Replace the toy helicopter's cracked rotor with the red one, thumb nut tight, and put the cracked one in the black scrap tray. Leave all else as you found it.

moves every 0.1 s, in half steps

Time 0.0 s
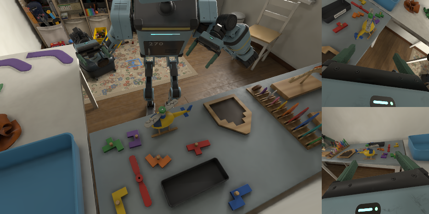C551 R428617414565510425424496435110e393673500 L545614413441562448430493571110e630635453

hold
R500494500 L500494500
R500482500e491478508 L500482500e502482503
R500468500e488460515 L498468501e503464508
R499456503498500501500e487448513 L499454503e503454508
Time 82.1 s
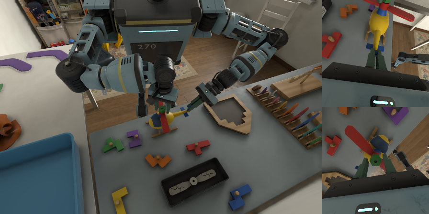C551 R505642358500600500402500521042e428593358 L538653371429564472463500593006e636597431

R500500500501392502500
R500498500501390502500
R500498500500390500500
R502500499500392500500
R500500500501392502500e499486498
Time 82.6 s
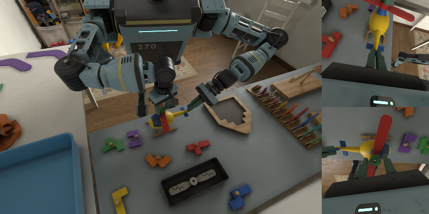C551 R505642358500600500430500429042e428591358 L538653371429564472463500593006e636597431

R500500500501392502500 Le501494497
R500500500501392502500
R500500500501392502500
R501500502500392500500
R500500500500392500500
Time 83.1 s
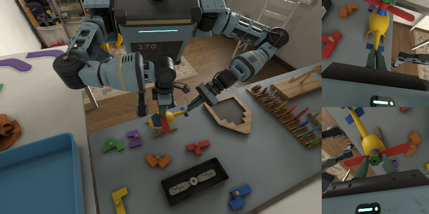C551 R505642358500600500523500403042e428588358 L538653371429564472463500593006e637597430

R500500500501392502500
R500498500501392502500
R500498500501390502500
R500500500500390500500
R500500500500392500500
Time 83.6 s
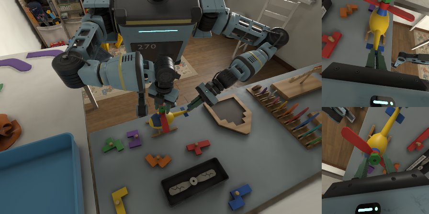C551 R505642358500600500595500468042e428587358 L538653371429564472463500593006e637597430

R500500500501392502500e497488499
R500500500501392502500
R500500500501392502500
R500500500501392502500
R500498500500398500500
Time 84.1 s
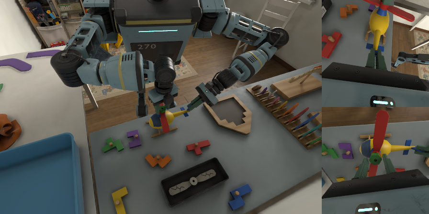C551 R505642358500600500578500562042e428585358 L538653371429564472463500593006e637597430

R500498500500436500500
hold
R501500502500496500500
R500500500500500500477
hold
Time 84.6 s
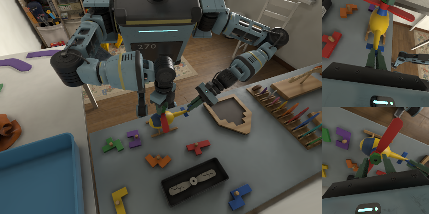C551 R505641358500600500557500582040e428585358 L538653371429564472463500593006e636597430

R500500500
hold
R499500498500508500500
R499500498500544500500
R499500498500584500500
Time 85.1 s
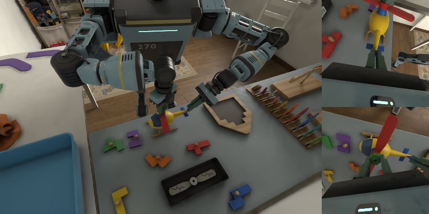C551 R505641358500600500574500568029e428585358 L538653371429564472463500593006e636597430

R499500498500606500500
R500500500499610498500
R500502500499608498500e500498500
R502502499499608498500
R502502499499608498500
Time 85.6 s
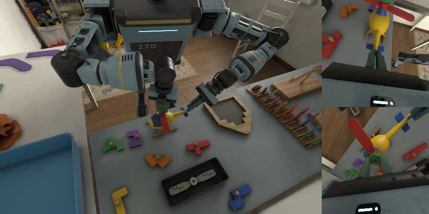C551 R505641358500600501596501474029e428586358 L538653371429564472463500593006e636597430

R502502499499608498500
R502502499497608499500
R502502499497610499500
R502502499496610498500
R502502499496608498500
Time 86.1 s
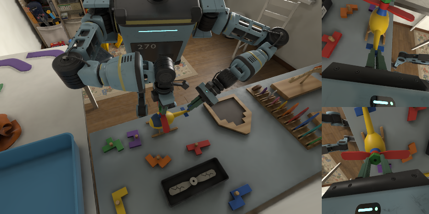C551 R505641358500600501529501404029e428588358 L538653371429564472463500593006e637597431

R502502499497608499500
R503502498497608499500
R503502498496608498500
R502502499496610500500e500500500
R501502497496610500500
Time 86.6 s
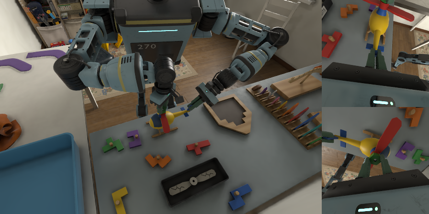C551 R505641358500600501435501424029e428590358 L538653371429564472463500593006e637597431

R501502497496608500500
R501502497496608500500
R500502496496610500500
R498502497496608500500
R498502497497608502500
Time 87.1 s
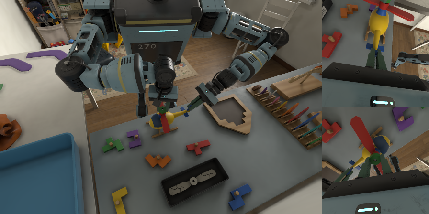C551 R506641358501600501401500514029e428592358 L538653371429564472463500593006e637597430

R498502497498610501500
R498502497498610501500
R496502498498608501500
R496502498498602501500e500504500
R496502498498564501500
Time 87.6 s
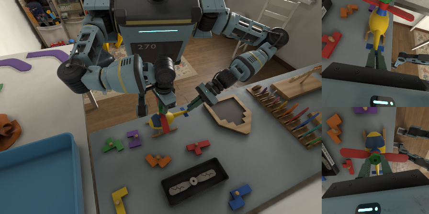C551 R506642358501600501454500589029e428595359 L538653371429564472463500593006e636597430

R496502498498524501500
hold
hold
R496502498498500501513
hold
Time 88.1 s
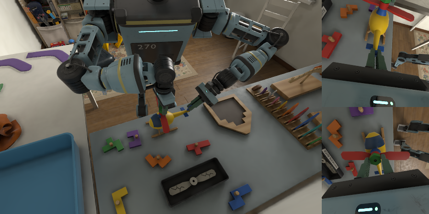C551 R505642358501600500459500591040e428595359 L538653371429564472463500593006e636597430

hold
hold
R501500502498490501500
R501500502499454503500
R500500500501416502500
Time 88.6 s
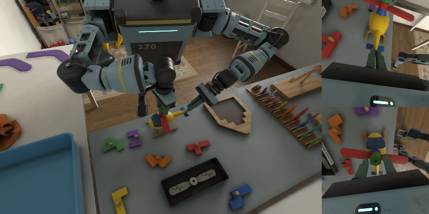C551 R505642358500600500446500584042e428594359 L538653371429564472463500593006e637597430

R500500500501396502500
R500500500500392500500
R500500500500390500500
R500500500501392502500
R500500500501392502500
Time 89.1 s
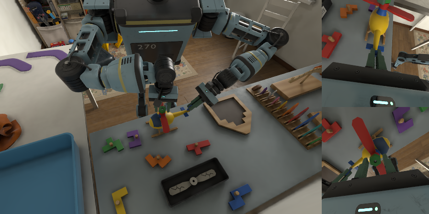C551 R505642358500600500400500491042e428592358 L538653371429564472463500593006e637597430

R502500499501392502500
R500500500500392500500e497486499
R501500502500392500500
R500500500501390502500
R500500500501390502500
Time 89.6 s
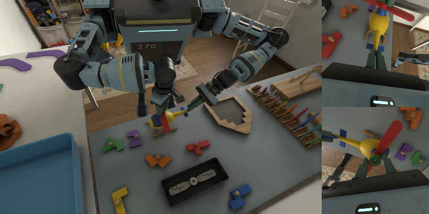C551 R505642358500600500455500411042e428589358 L538653371429564472463500593006e636597430

R500500500501392502500
R500500500501392502500
R500500500500392500500
R500500500500392500500
R500500500501392502500
